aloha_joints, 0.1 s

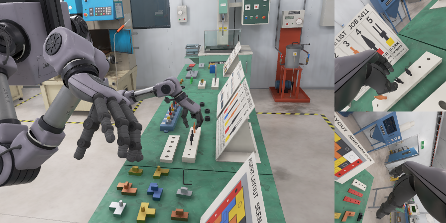R joints 25 32 122 -7 -104 -2, 483 -506 443, 2 -58 -82, 96 -23 19, 96, tips 15 -12 123, 26 105 124, 5 106 125, -16 106 122, -40 102 103. L joints 8 10 98 16 -69 -9, 525 312 108, 0 1 -100, -98 18 0, 30, tips 15 -24 124, 22 -69 126, 5 -69 126, -11 -40 66, -27 -38 60. Torso joints 613. Base. Camera 670 -857 666, -20 90 -38, 98 20 -6
[0.140, 0.178, 1.706, 0.279, -1.209, -0.162, 0.32, 0.015, -0.024, 0.124, 0.022, -0.069, 0.126, 0.005, -0.069, 0.126, -0.011, -0.040, 0.066, -0.027, -0.038, 0.060, 0.438, 0.559, 2.129, -0.117, -1.811, -0.026, 1.00, 0.015, -0.012, 0.123, 0.026, 0.105, 0.124, 0.005, 0.106, 0.125, -0.016, 0.106, 0.122, -0.040, 0.102, 0.103, 0.613, 0.000, 0.000, 0.000]

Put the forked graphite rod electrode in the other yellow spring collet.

[0.139, 0.176, 1.704, 0.273, -1.206, -0.162, 0.32, 0.015, -0.023, 0.125, 0.022, -0.069, 0.126, 0.005, -0.069, 0.126, -0.011, -0.040, 0.066, -0.027, -0.038, 0.059, 0.439, 0.559, 2.129, -0.116, -1.811, -0.026, 1.00, 0.015, -0.012, 0.123, 0.026, 0.105, 0.124, 0.005, 0.106, 0.125, -0.016, 0.106, 0.122, -0.040, 0.102, 0.103, 0.613, 0.000, 0.000, 0.000]
